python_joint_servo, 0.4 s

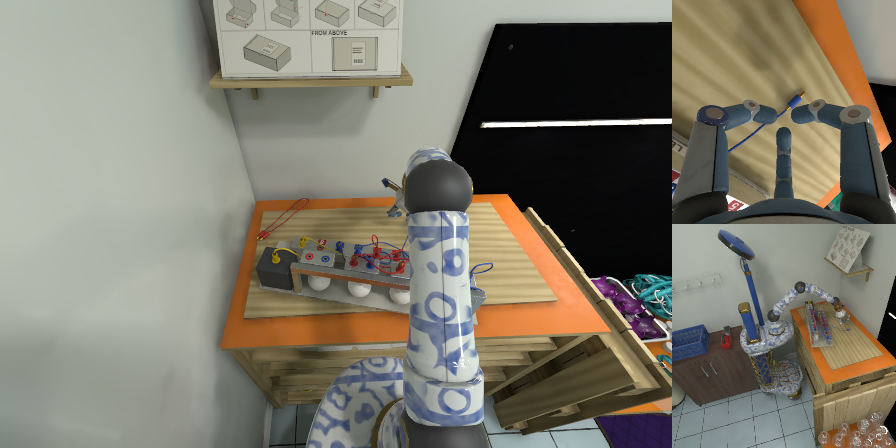R joints 2 44 -14 82 15 33 51, 684 -123 956, 37 -9 -93, 26 -94 20, 19, tips 0 -17 133, 15 9 133, -15 9 132. Torso joints 571. Base. Head -3 46. Camera 21 147 1597, 70 -4 -72, -5 -100 0
arm.servo_j([0.028, 0.775, -0.245, 1.439, 0.268, 0.568, 0.896])
arm.gripper.move(0.019)
arm.move_thumb(0.000, -0.017, 0.133)
arm.move_index(0.015, 0.009, 0.133)
arm.move_middle(-0.015, 0.009, 0.132)
torso.move(0.571)
base.move(0.000, 0.000, 0.000)
head.move(-0.052, 0.800)

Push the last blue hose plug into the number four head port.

arm.servo_j([0.133, 0.901, -0.184, 1.401, 0.317, 0.424, 0.823])
arm.move_index(0.015, 0.009, 0.132)
arm.move_middle(-0.016, 0.009, 0.132)
head.move(-0.052, 0.801)
